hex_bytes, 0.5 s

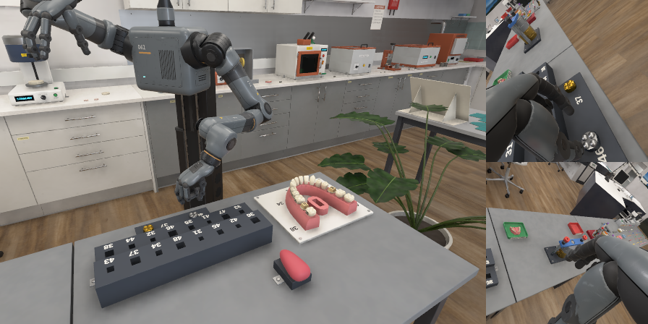R -438 59 728, 0 100 0, -42 0 -91, 96, tips 17 -13 122, 29 106 123, 6 107 125, -18 107 121. L -161 496 738, -3 100 0, 84 2 54, 23, tips 17 -19 124, 26 -74 125, 6 -43 74, -13 -40 67. Base. Camera 571, 0 44 90, 100 -1 0

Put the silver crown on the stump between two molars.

8008008008008008000008008008008008008008008008008008008007FB8078BE800800800C34800800800800800800800800800800800800800800800
